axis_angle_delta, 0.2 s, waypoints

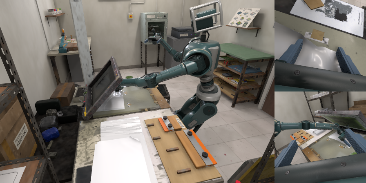R 466 -229 375, 7 100 -7, 100 -8 -5, 110. L 699 133 16, 44 -59 -67, -80 -59 0, 77. Base. Camera 87 1324 701, 28 -84 -47, -95 -31 -2

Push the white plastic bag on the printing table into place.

right position: 0.1 0.0 0.0; rotation: -0.29 0.96 -0.02 0.1
left position: -0.5 0.1 -1.1; rotation: 0.84 0.51 -0.16 1.3; gripper: 8.8
base: 0.0 0.0 0.0
